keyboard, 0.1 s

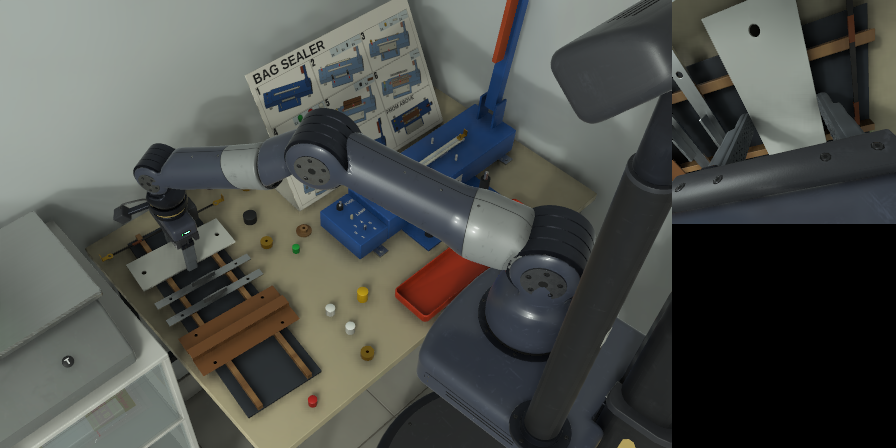R -305 1154 912, 0 100 0, -58 0 81, 74. Base. Camera 1185, 0 76 65, 100 0 0

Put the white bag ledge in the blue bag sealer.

> d1 r14 x10
